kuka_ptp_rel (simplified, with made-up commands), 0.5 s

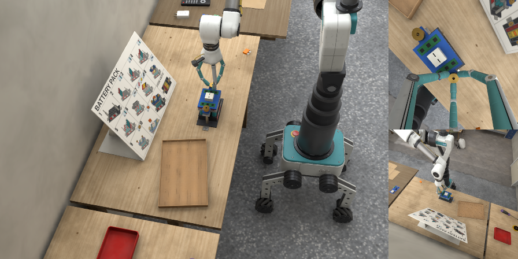R joints 133 -1 -121 108 123 -54 158, 476 126 900, 0 0 -100, 34 -94 0, 22, tips 0 -17 199, 15 9 199, -15 9 199. Torso joints 280. Base. Camera 269 1323 2176, 15 -60 -79, -98 -17 -6

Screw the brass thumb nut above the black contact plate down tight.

PTP_REL {A1 -4.88, A2 3.22, A3 4.51, A4 0.62, A5 -6.33, A6 -5.35, A7 -29.06}
GRIP(27.7)
SET_thumb({thumb_x 0.0, thumb_y -4.3, thumb_z 0.4})
SET_index({index_x 5.5, index_y 1.5, index_z 0.9})
SET_middle({middle_x -5.2, middle_y 4.1, middle_z 0.9})
